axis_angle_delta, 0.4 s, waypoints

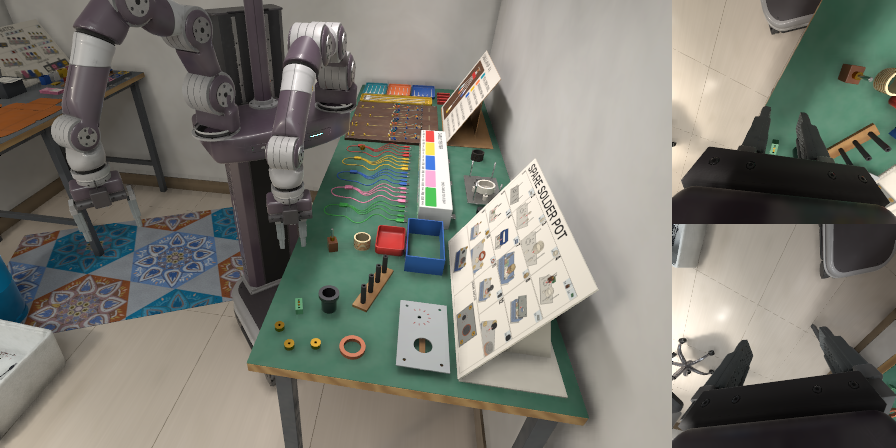R 238 -500 939, 0 0 -100, 0 100 0, 94. L 435 -153 894, 0 1 -100, 37 93 1, 38. Base. Camera 1131 -452 1482, -70 42 -58, 51 86 0

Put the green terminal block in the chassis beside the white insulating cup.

right position: 0.0 0.0 0.0
left position: 0.0 -1.0 -2.2; rotation: -0.99 -0.12 0.12 0.4
base: 0.0 0.0 0.0
